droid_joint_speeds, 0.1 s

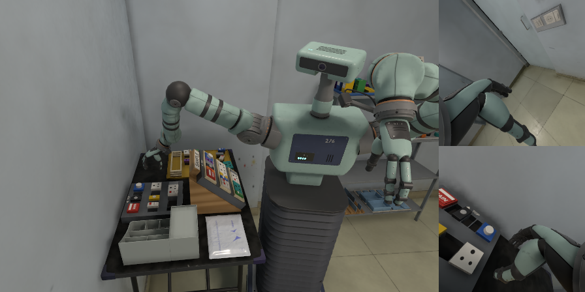R joints -26 126 -87 112 116 47 45, -25 -691 116, 1 0 -100, 6 -100 0, 54, tips 13 6 105, 18 73 105, 3 73 105. L joints 135 40 -83 74 127 -105 97, 534 -7 502, 0 0 -100, -100 0 0, 81, tips 13 10 103, 18 -89 104, 3 -90 105. Torso joints 221. Base. Camera 956 -258 783, -88 -10 -47, -12 99 1

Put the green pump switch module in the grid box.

[-0.21, -0.34, -0.45, -0.05, -0.25, 0.40, 0.40, 0.32, 0.000, 0.000, 0.000, 0.000, 0.000, 0.000, 0.000, 0.000, 0.000, 0.00, 0.00, 0.00, 0.00, 0.00, 0.00, 0.00, 0.00, 0.000, 0.000, 0.000, 0.000, 0.000, 0.000, 0.000, 0.000, 0.000, 0.000, 0.000, 0.000, 0.00]
